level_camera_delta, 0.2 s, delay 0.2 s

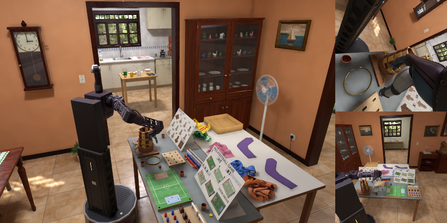R -132 920 1609, 15 98 15, -76 2 65, 61, tips 13 2 105, 20 76 106, 5 76 105, -8 33 55, -18 33 50. Base. Camera 1127, -1 38 93, 100 2 0

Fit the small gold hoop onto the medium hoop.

R501533500500500500516t500493500i500507500m500507500r500500500l500499499 B500500500
